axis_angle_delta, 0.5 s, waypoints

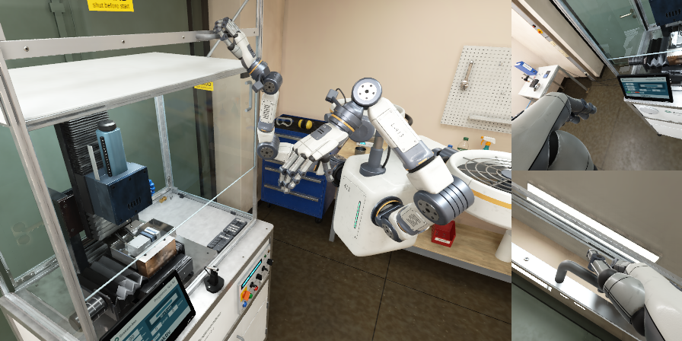R 501 -273 858, 87 -48 8, 0 16 99, 0, tips 64 95 80, 23 80 105, 5 84 111, -13 79 106, -31 69 91. L 370 185 601, 0 0 -100, -100 0 0, 96, tips 15 12 123, 21 -106 124, 4 -106 125, -13 -107 122, -28 -104 102. Camera 662 740 938, -26 -85 -45, -96 28 2

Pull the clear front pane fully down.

right position: 0.2 -0.2 -8.4; thumb: 0.0 0.0 -0.1; index: 0.0 0.0 -0.1; middle: 0.1 0.0 0.0; ring: 0.0 0.0 0.0; little: 0.0 0.0 0.0
left position: 0.0 0.0 0.0
